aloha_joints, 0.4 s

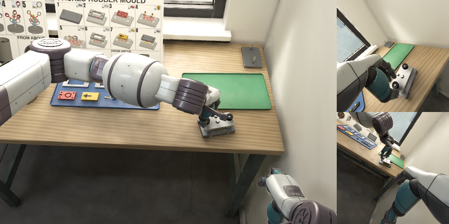R joints 92 12 -65 82 78 -71 -21, 738 199 176, 0 0 -100, 14 99 0, 119, tips 21 -14 152, 30 130 154, 6 130 155. L joints 42 67 -22 111 31 -93 88, 637 558 77, 2 0 -100, -47 -89 -1, 33, tips 22 -31 153, 34 -85 155, 9 -84 154. Torso joints 472. Base. Camera 475 -55 916, 3 61 -79, 100 -4 1
[0.725, 1.163, -0.391, 1.938, 0.534, -1.627, 1.538, 0.27, 0.022, -0.031, 0.153, 0.034, -0.085, 0.155, 0.009, -0.084, 0.154, 1.606, 0.210, -1.128, 1.423, 1.364, -1.240, -0.373, 1.00, 0.021, -0.014, 0.152, 0.030, 0.130, 0.154, 0.006, 0.130, 0.155, 0.472, 0.000, 0.000, 0.000]

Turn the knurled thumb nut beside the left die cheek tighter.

[0.797, 1.070, -0.432, 1.887, 0.467, -1.822, 1.689, 0.20, 0.022, -0.035, 0.153, 0.034, -0.079, 0.155, 0.009, -0.079, 0.154, 1.608, 0.210, -1.127, 1.425, 1.364, -1.241, -0.371, 1.00, 0.021, -0.014, 0.152, 0.030, 0.130, 0.154, 0.006, 0.130, 0.155, 0.471, 0.000, 0.000, 0.000]
